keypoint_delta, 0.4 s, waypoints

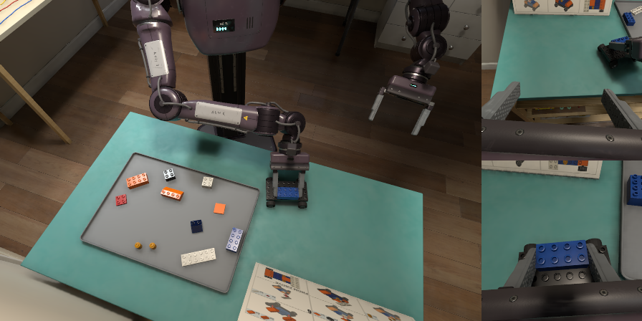R 143 755 339, -1 66 -75, -100 2 3, 63. L 435 607 485, -33 64 -69, -90 0 44, 110. Base. Camera 807, 0 86 51, 100 0 0

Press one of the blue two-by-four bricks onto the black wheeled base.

R500507500488500502511500501 L500500500500501500500500500 B500500500
